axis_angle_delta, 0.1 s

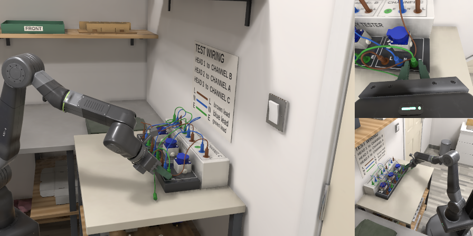R 418 -522 52, 67 -32 -67, -42 -91 1, 24. Base. Camera -481 -1269 636, 75 59 -31, 63 -78 4

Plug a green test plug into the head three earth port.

position: -0.1 0.0 0.0; rotation: -0.67 0.74 0.05 0.1
base: 0.0 0.0 0.0
